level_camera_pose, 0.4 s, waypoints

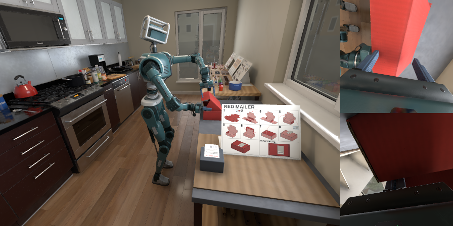R 310 549 1239, 97 4 -24, 24 -6 97, 3. L 307 453 1316, 20 98 -5, 95 -20 -22, 90. Base. Camera 648, -2 42 91, 100 6 0
R577637560597504476524494597003 L577613579520598495595480478090 B500500500

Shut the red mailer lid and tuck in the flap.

R578637560597505475525495597003 L580621578495600501597505478090
